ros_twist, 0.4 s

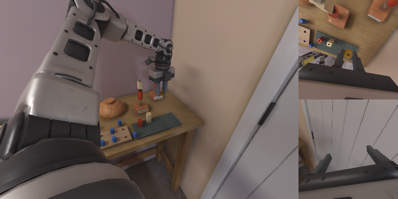R 338 -377 381, 92 35 -18, 39 -81 43, 110. L 450 489 145, 0 0 -100, 100 -3 0, 26. Base. Head 55 33. Camera 91 73 464, 48 68 -55, 82 -57 0

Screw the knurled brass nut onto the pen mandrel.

right_twist: {linear: {x: 0.000, y: 0.000, z: 0.000}, angular: {x: 0.00, y: 0.00, z: 0.00}}
right_gripper: {position: 0.110}
left_twist: {linear: {x: -0.076, y: 0.122, z: 0.167}, angular: {x: 0.01, y: -0.01, z: 1.40}}
left_gripper: {position: 0.021}
cmd_vel: {linear: {x: 0.000, y: 0.000}, angular: {z: 0.000}}
head: {pan: 0.00, tilt: 0.00}
